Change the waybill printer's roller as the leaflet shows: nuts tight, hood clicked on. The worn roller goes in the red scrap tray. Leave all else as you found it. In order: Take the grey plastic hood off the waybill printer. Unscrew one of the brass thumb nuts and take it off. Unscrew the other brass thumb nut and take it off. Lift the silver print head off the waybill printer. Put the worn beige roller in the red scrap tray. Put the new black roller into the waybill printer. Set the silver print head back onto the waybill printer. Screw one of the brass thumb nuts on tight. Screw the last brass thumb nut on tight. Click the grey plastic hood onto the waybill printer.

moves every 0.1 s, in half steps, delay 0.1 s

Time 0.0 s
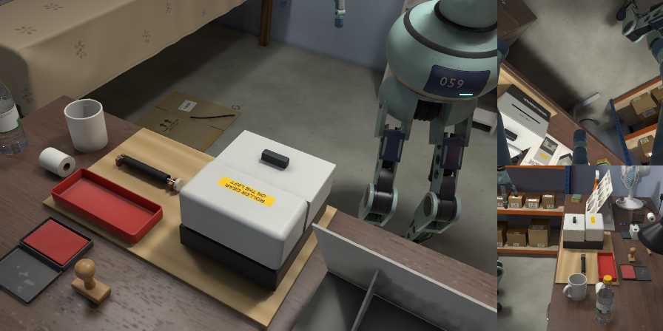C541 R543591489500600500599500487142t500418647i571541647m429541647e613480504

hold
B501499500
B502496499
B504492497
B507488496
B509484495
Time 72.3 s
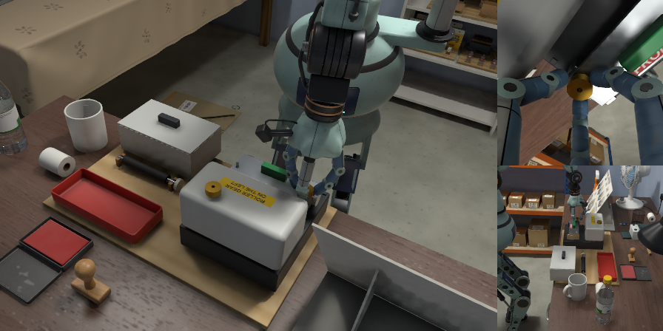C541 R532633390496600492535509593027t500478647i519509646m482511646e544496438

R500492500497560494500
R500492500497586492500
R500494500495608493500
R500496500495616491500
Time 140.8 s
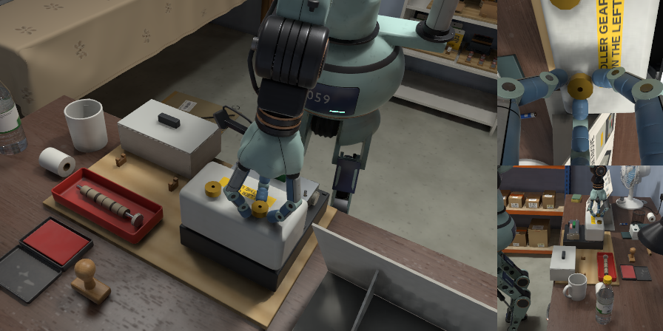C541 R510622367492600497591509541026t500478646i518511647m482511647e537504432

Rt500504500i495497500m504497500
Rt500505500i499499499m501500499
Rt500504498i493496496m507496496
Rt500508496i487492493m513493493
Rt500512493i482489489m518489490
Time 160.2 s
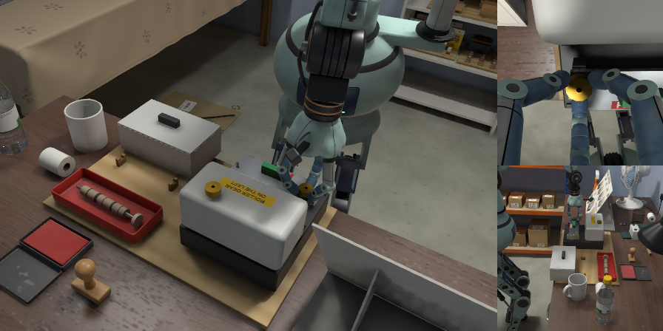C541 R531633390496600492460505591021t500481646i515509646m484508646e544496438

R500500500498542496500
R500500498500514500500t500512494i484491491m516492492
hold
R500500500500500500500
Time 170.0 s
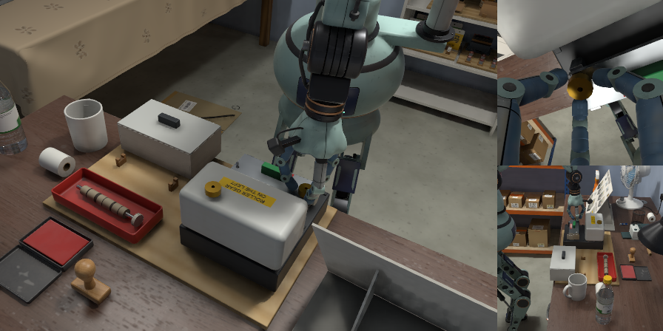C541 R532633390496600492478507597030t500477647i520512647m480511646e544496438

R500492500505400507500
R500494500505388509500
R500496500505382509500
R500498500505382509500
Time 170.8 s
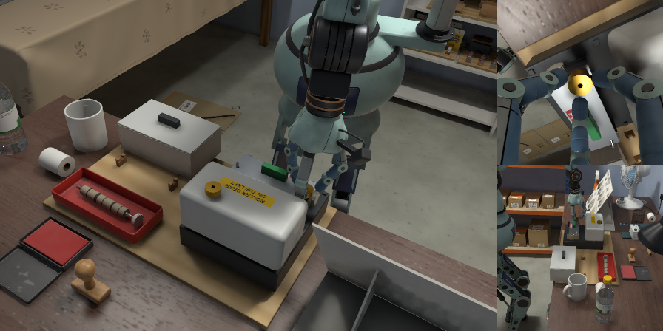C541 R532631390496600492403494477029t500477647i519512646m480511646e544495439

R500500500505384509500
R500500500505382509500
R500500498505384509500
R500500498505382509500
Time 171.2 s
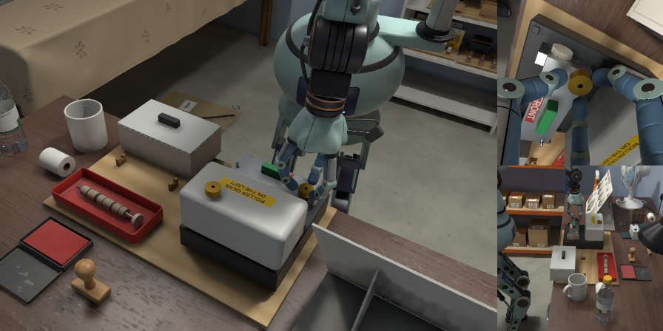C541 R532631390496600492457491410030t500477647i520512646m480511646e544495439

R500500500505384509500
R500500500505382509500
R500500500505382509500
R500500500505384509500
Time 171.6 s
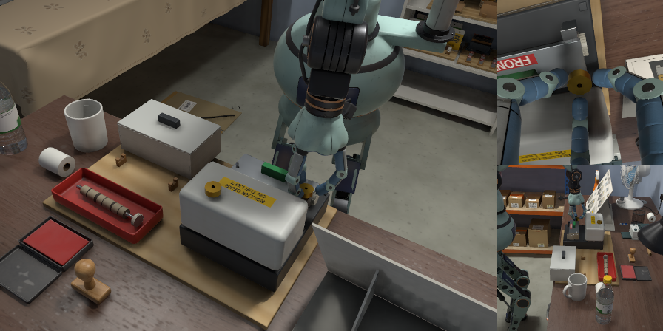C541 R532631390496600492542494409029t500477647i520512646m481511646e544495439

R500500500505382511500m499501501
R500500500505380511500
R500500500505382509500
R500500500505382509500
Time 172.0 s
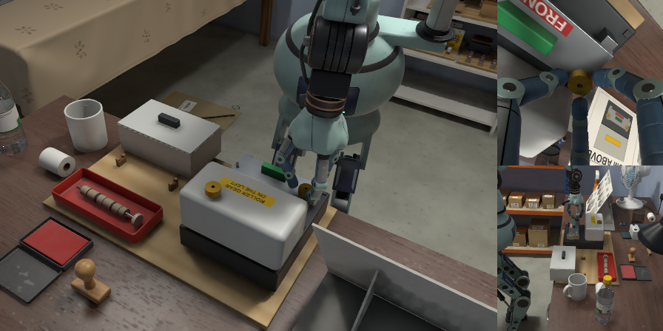C541 R532631390496600492599503487030t500477647i520512646m480512647e544495439

R500500500505384509500
R500502500505382509500
R500506500505382509500
R500508500503396510500
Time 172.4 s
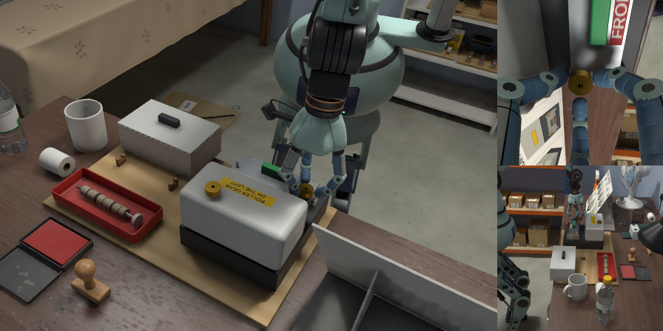C541 R532632390496600493580508560030t500477647i520512647m480512647e544495439

R500508500503412508500
R500506502503440506500
R500502500502474502500
R500502500
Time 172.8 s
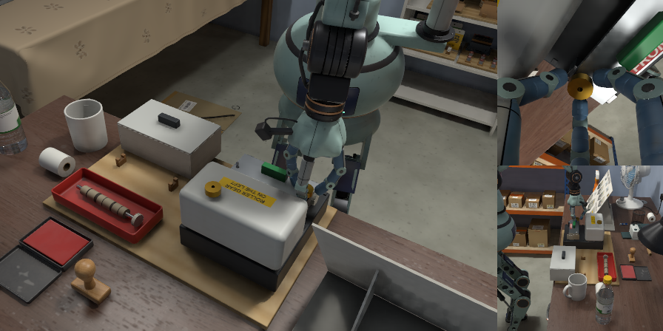C541 R532633390496600493535508593030t500477647i520512646m480512647e544496438

hold
hold
Rt500506500i496497500m505497500
hold
Rt500506500i496497500m505497500
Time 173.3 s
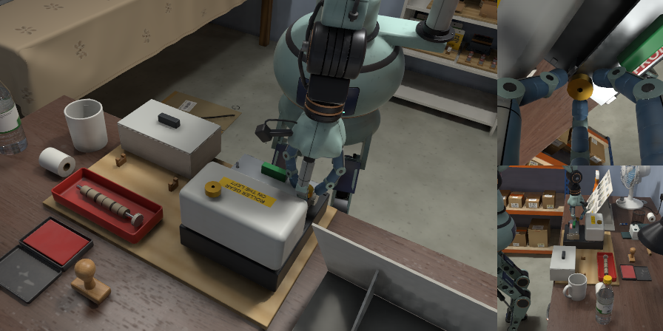C541 R532633390496600493535508593028t500478647i519511647m480511647e544496438

Rt500502499i498499499m502499499
Rt500507497i492495496m508495496
Rt500512494i486492492m514492492
Rt500515493i483490491m517490490
Rt500514493m517491491
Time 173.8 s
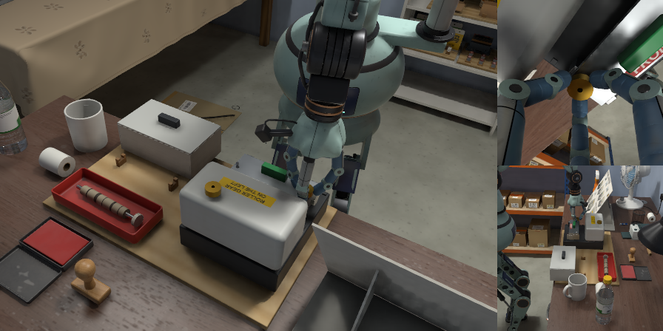C541 R531633390496600493535508593021t500482647i516510646m484509646e544496438

R500498500498516498500
R500498500498544496500
R500498500497574494500
R500498502495598493500
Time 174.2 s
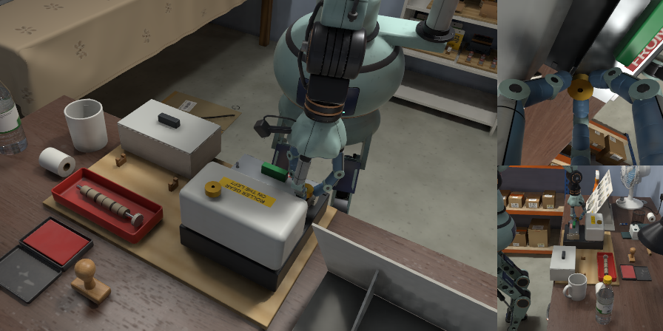C541 R532633390496600492562508578021t500482646i517509646m485510646e544496438

R500498502495612491500
R500498500495618491500i483492491m515489491
R500498500495618491500
R500498500495618491500
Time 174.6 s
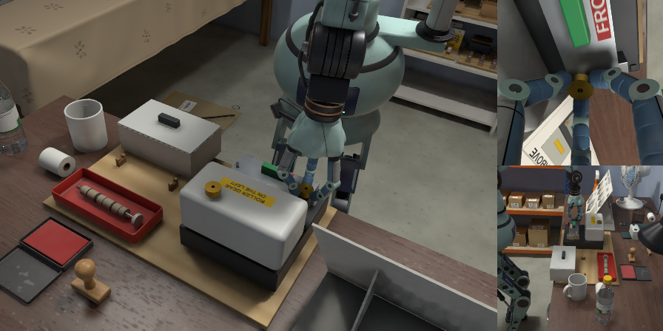C541 R531633390496600492600505502021t500482646i517509646m485510647e544496438

R500498500495616491500
R502500500495618491500
R502500500495618489500
R500498500495620489500
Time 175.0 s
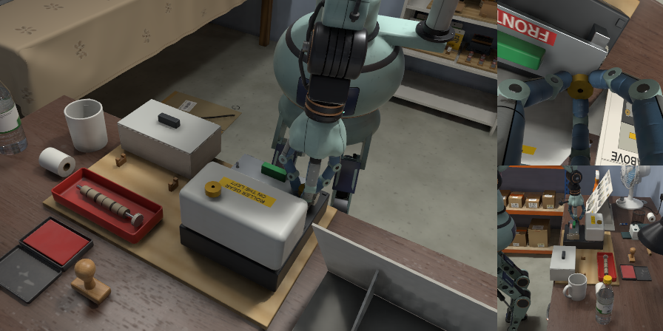C541 R531633390495600493574498432021t500482646i516509646m484510647e544496438

R500498500495618491500
R502500500495616491500
R502500500493618491500i483493491m515488490
R500498500493620491500
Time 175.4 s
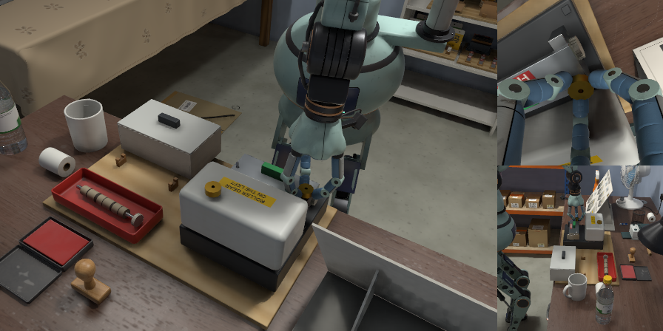C541 R531633390496600493494493400021t500482646i517509646m484510647e544496438

R500498498495618491500
R500500498495620491500
R500500500493618491500
R500498500493618491500
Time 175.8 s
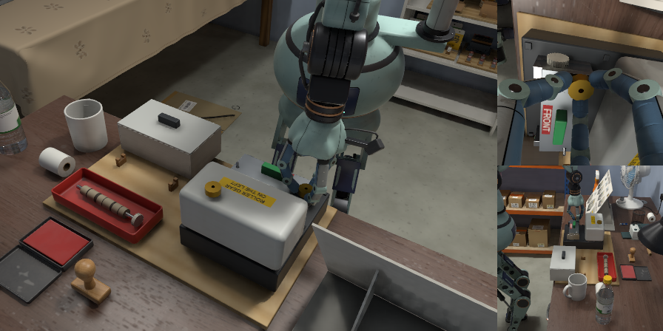C541 R532633390496600493418492443021t500482646i516510646m484509646e544496437

R500498500495618491500
R500500500495618491500
R498500500493616491500
R498500500495620491500
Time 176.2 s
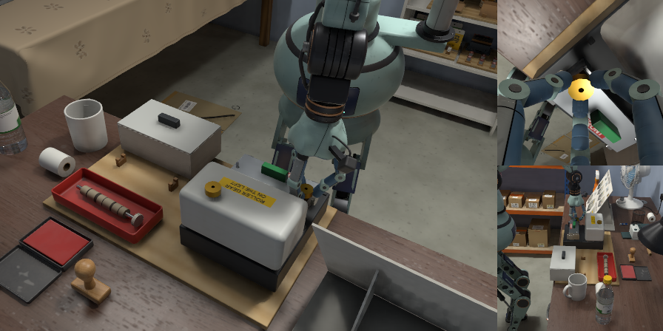C541 R532633390496600493404498527021t500482646i516510646m484509646e544496438

R500500500495618491500
R500500500495618491500t500513494m514489492
R500498500495608493500
R500500500495588493500
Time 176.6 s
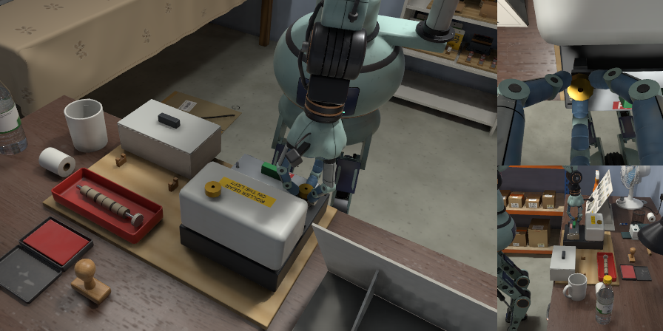C541 R532633390496600493460505592021t500482646i516509646m484509646e544496438

R500500500497558494500
R500498500500528498500
hold
hold
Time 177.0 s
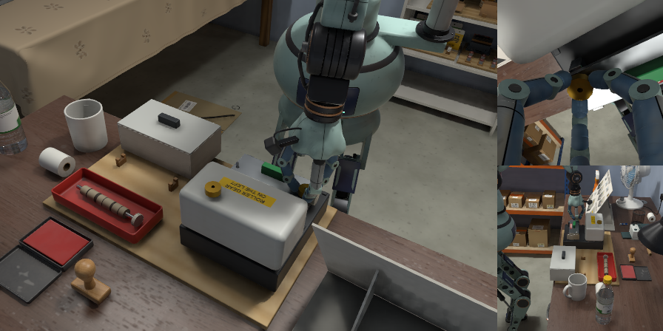C541 R532633390496600493495507600021t500482646i516509646m484509646e544496438

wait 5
Rt500507497i491496496m507495496
Rt500499500i499500500m501500500
Rt500498500i502501500m498501500
Rt500497500i503502500m497501500
hold
hold
R500498500500484502500t500499500m499501500
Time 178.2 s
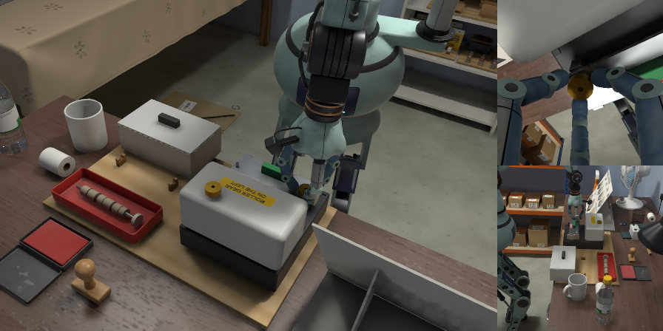C541 R532633390496600493495507600028t500478647i519511646m481510646e544496438

R500494500500456504500
R500492500503426506500
R500492500505400507500
R500494500505386509500
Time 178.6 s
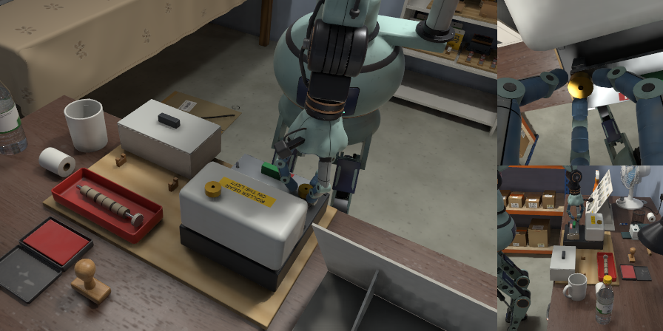C541 R532632390496600492465506593029t500477647i520511646m480511646e544495438

R500496500505382509500
R500498500505384509500
R500500500505382509500
R500500500505380509500
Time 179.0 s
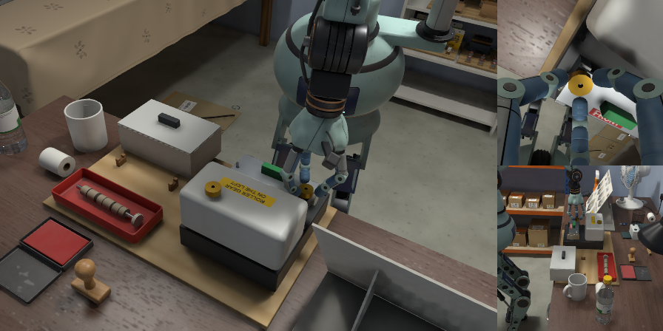C541 R532631390496600493406498534029t500477647i520511646m480511646e544495439

R500500500505380509500
R500500500505380509500
R500500500505382509500
R500500500505382509500
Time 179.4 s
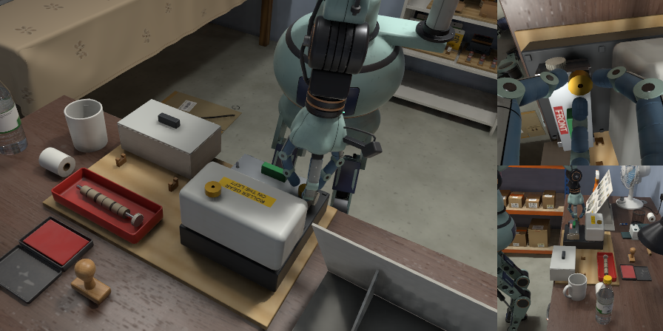C541 R532631390496600492415492448029t500477647i520511646m480511646e544495439

R500500500505382509500
R500500500505384509500
R500500500505382509500
R500500500505380509500
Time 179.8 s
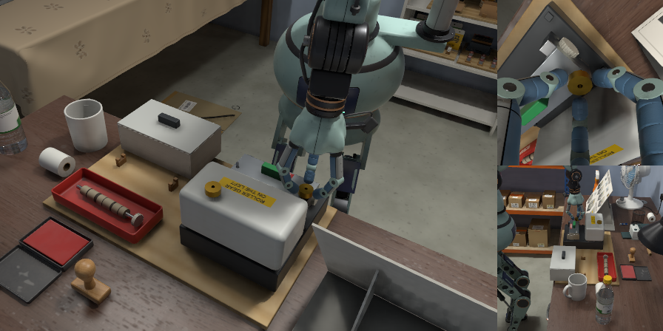C541 R532631390496600492487492401029t500477647i520511646m480511646e544495439

R498500498505382509500
R500500498505384509500
R500500500505382509500m499501501
R500500500505382511500
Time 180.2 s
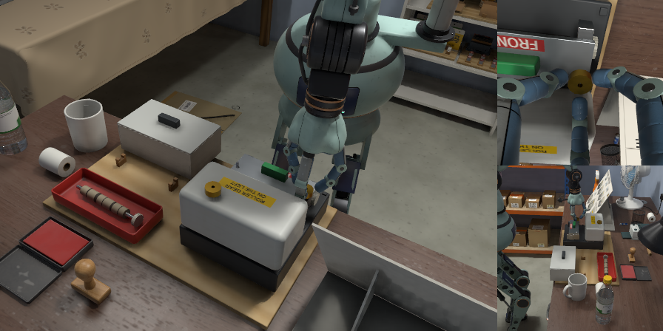C541 R532631390496600492569497428029t500477647i520511646m481511646e544495439

R500500500505382511500
R500500500505382509500
R500500500505384509500
R500502500505382509500
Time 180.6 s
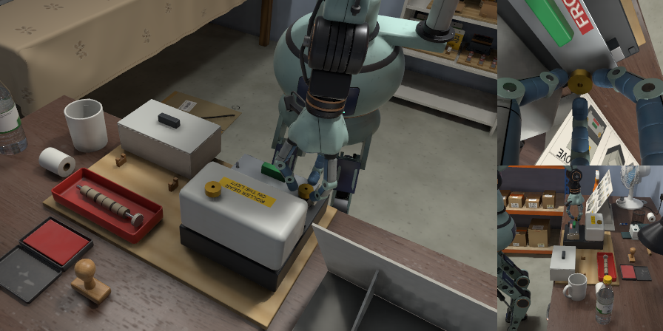C541 R532631390496600493600505507030t500477647i520511646m480512647e544495439

R500504500505382509500
R500508500505392509500
R500508500503414508500
R500506500502440504500
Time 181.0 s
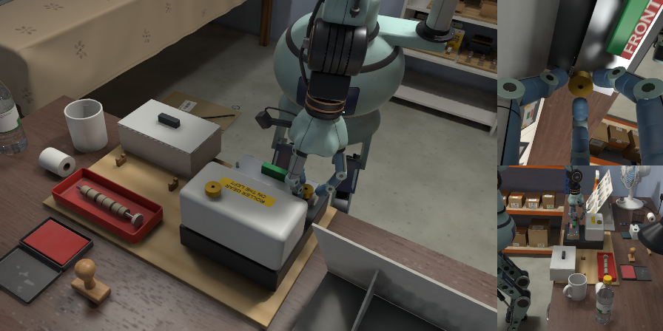C541 R532632390496600493559509580030t500477647i520511646m480512647e544495438

R500504502500474502500
hold
R500500500
hold
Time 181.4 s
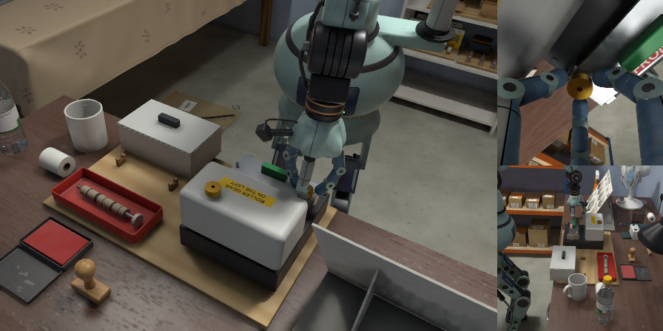C541 R532633390496600492535509593030t500477647i520511646m480512647e544496438

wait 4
Rt500505500i496498501m505497500
hold
Rt500505500i496497500m505497500
Rt500502499i498498499m502499499
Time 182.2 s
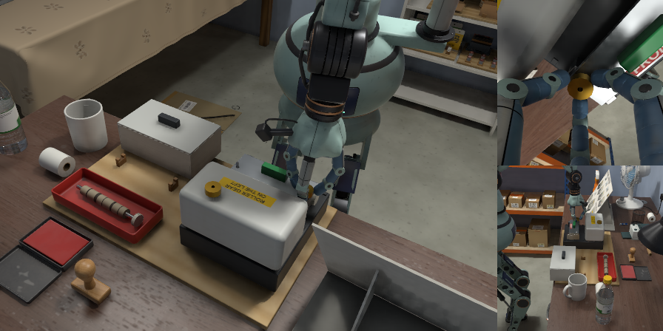C541 R532633390496600492535509593025t500480647i518511647m482510647e544496438

Rt500507497i492495496m508495496
R500502500t500511494i486492492m514492492
Rt500514493i482490490m518490490
Rm517491491
R500500500500516498500i484490491
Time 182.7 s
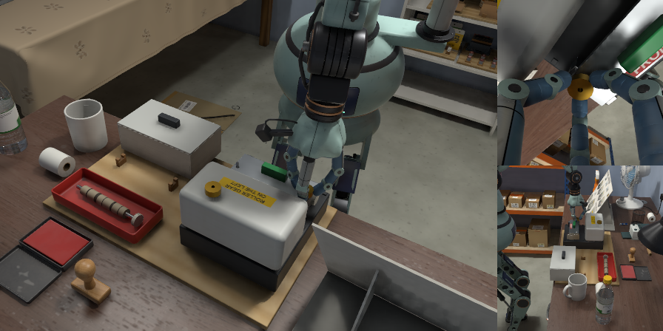C541 R531633390496600492535509593022t500482646i516510646m484509646e544496438

R500500500500544496500
R500500502497574494500
R500500502495598493500
R500500500495610491500
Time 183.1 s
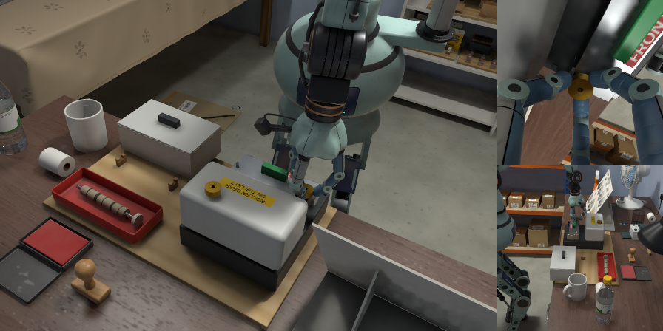C541 R532633390496600492569509571021t500482646i517508646m485510646e544496438

R500500500495618491500
R500500500495618491500i482493491m514489491
R500500500495620491500
R500500500495616491500
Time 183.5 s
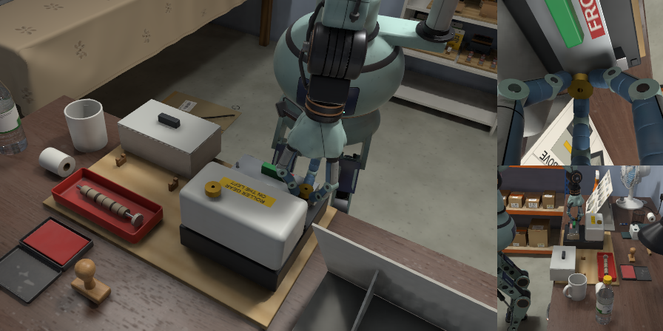C541 R531633390495600492600505503021t500482646i517508646m485510646e544496438

R500500500495618489500
R500500500495616489500
R500500500495620491500
R500500500495618491500
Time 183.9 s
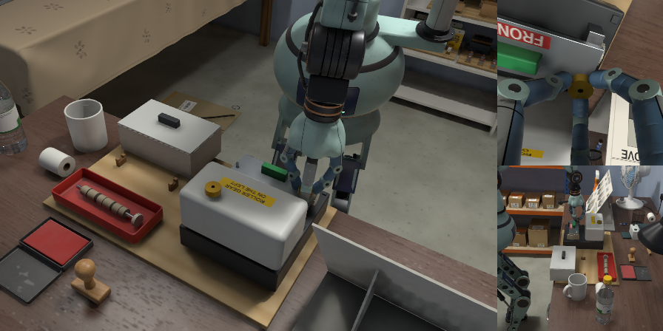C541 R531633390496600493557496418021t500482646i516509646m484510647e544496437

R500500498493618491500m515488490
R500500498495618491500
R500500498495618491500
R500500498493616491500
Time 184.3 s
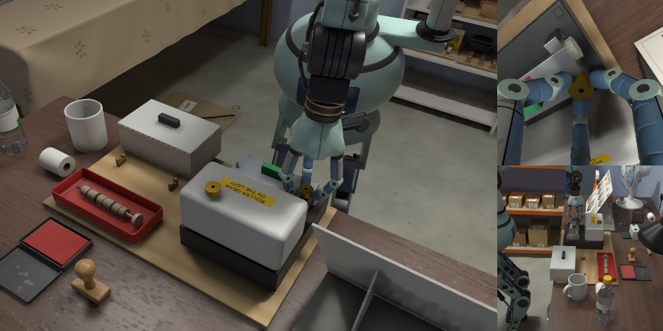C541 R531633390496600493482492402021t500483646i517509646m484510647e544496437

R500500500493616491500
R500500500495616491500
R500500498495618491500
R500500498495618491500
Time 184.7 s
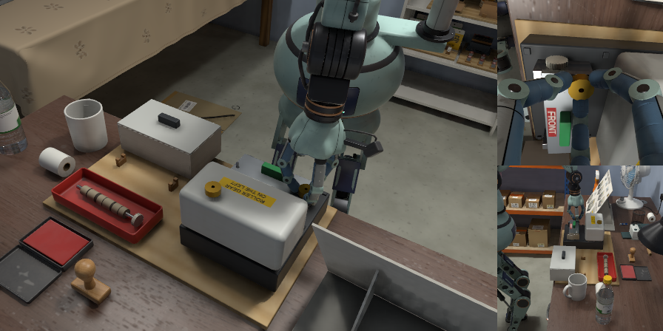C541 R532634390496600493413493451021t500482646i517509646m484510646e544496437

R498500500493618491500t500511495i482493491m515488491
R498500500493618491500
R500500500495618491500
R500500500495618491500
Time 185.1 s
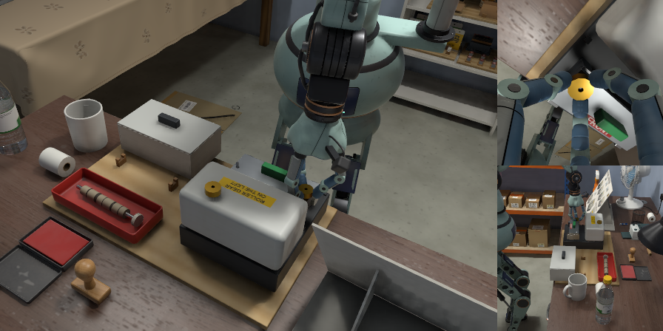C541 R532634390496600492411500546021t500482646i516509647m484509646e544496438

R500500500495620491500
R500500500495608493500
R500500500497586492500
R500500500497560494500
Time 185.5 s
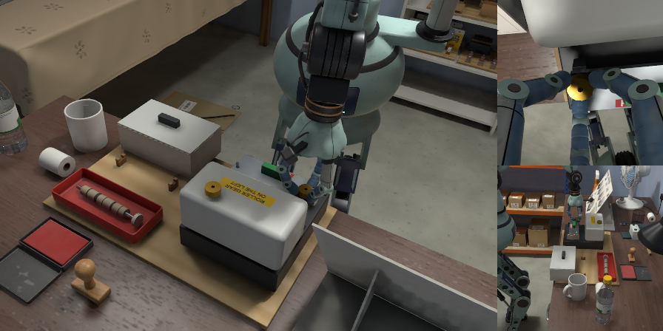C541 R532634390496600492475506597021t500482646i516509647m484509646e544496437

hold
R500500500500506500500
hold
hold
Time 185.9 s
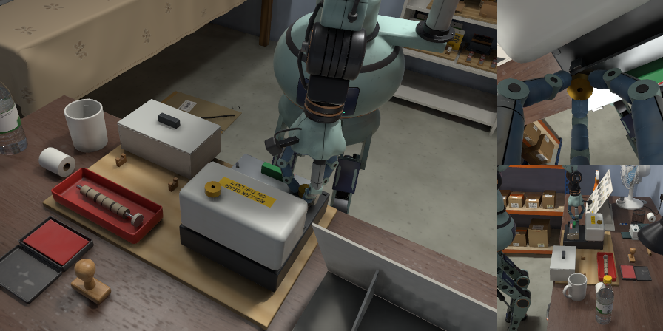C541 R531634390496600493494507600021t500482646i516509646m484509646e544496437

Rt500507497i491497496m508494496
Rt500501500i499500500m501500500
Rt500498500i502501500m498501500
Rt500497500i503502500m497501500
hold
Ri501501500
hold
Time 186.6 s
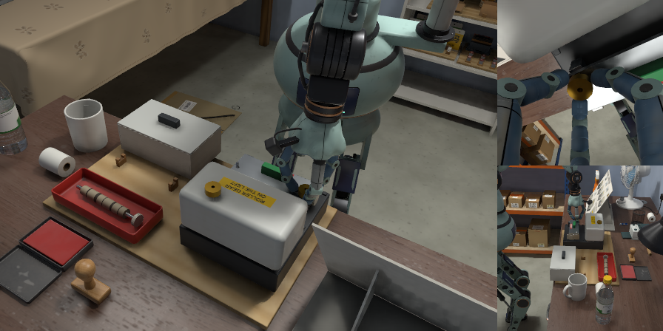C541 R531634390496600493494507600028t500478647i519511647m481510646e544496437

hold
R500498500500484502500
R500494500500456504500
R500492500503426506500m500501500
R500492500505402507500t500499500i501500500
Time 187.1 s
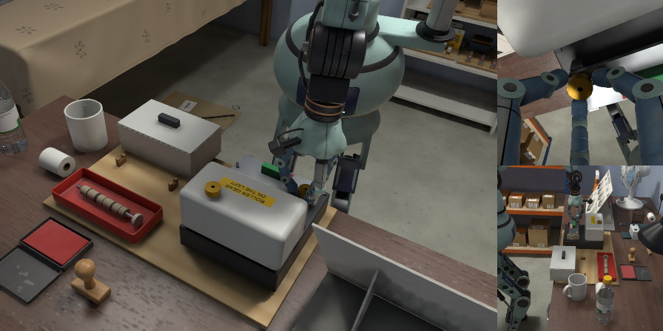C541 R531633390496600492479507597028t500478647i519511647m481510646e544496438

R500494500505390509500m499501500
R500496500505384509500
R500498500505384509500
R500500500505384509500
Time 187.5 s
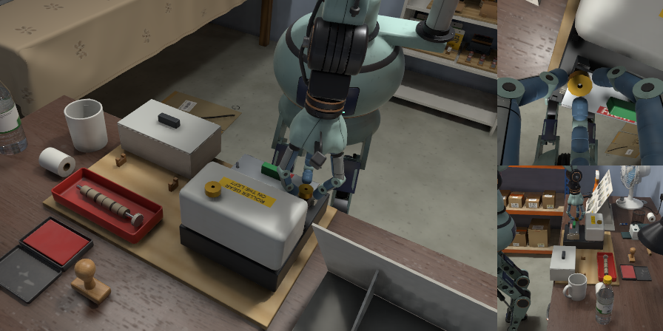C541 R532632390496600493410499544030t500477647i520511647m480511646e544495439

R500500500505382509500
R500500498505382509500
R500500498505384509500i500501500
R500502500505384509500
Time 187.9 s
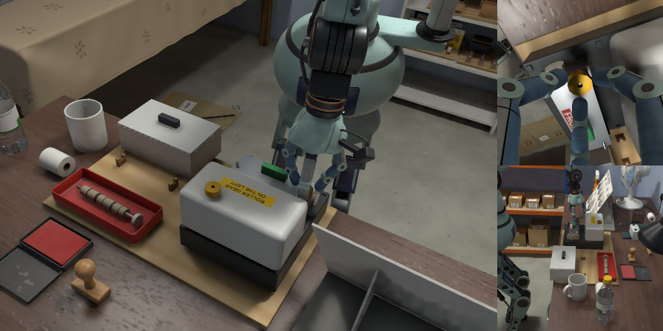C541 R531632390495600492406493468030t500477647i520511647m480511646e544495439

R500500502505384509500
R500500500505384509500
R500500500505384509500
R500500500505382509500
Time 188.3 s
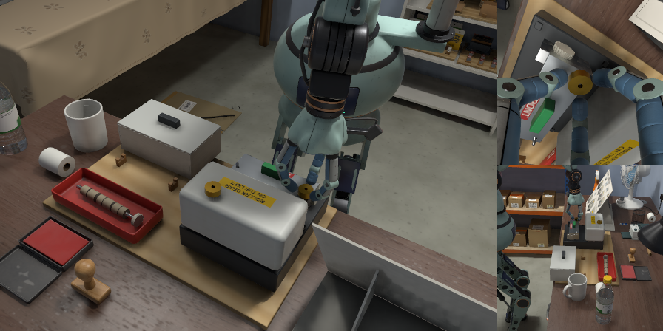C541 R532632390496600492475491404030t500477647i520512647m480511646e544495439

R500500500505384509500
R500500500505384509500
R500500500505384509500
R500500498505384509500
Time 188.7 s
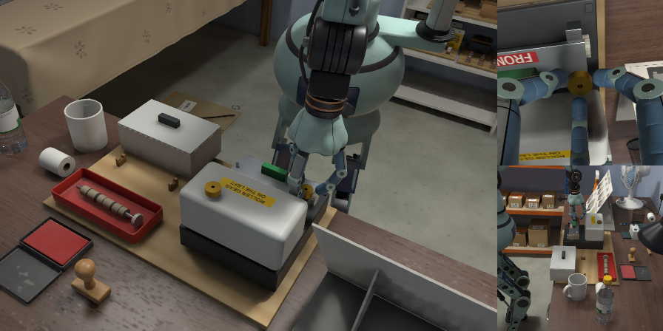C541 R532632390496600492550495413030t500477647i520512647m480511646e544495439

R500502500505384509500m500501501
R500506500505384511500
R500508500505394509500
R500508500505412507500
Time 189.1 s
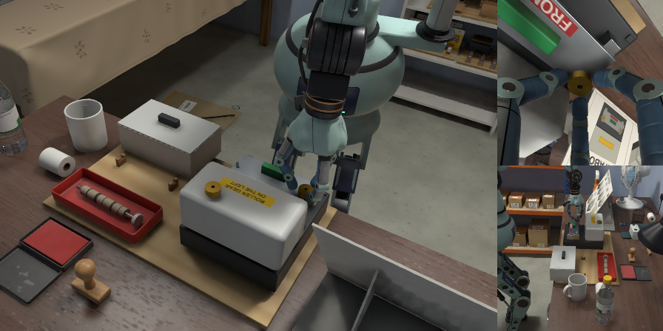C541 R531632390496600492598503483030t500477647i520512647m480512647e544495438

R500506500503444506500
R500502500500476502500
hold
R500500500500500500500
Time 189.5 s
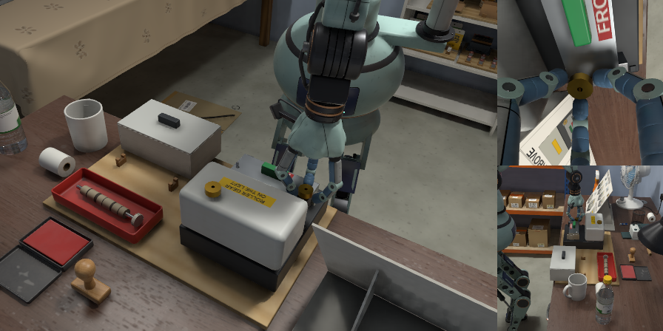C541 R532633390496600492596506528030t500477647i520512647m480512647e544496438

hold
hold
hold
Rt500505500i496497500m505497500
hold
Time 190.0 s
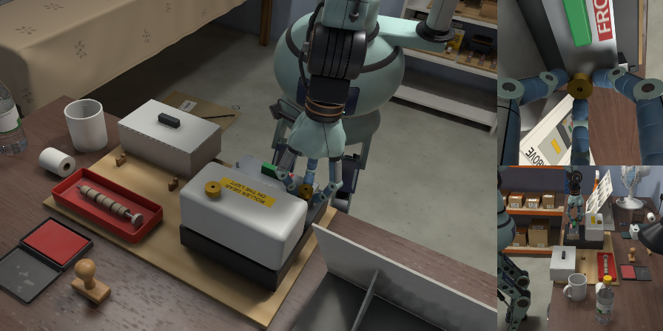C541 R532633390496600492596506528030t500477647i519512647m480512647e544496438

Rt500505500i496497500m505497500
Rt500501499i499499499m502499499
Rt500506497i493495496m508495496
Rt500511495i487492493m514492492
Rt500514494i483490491m517490490
hold
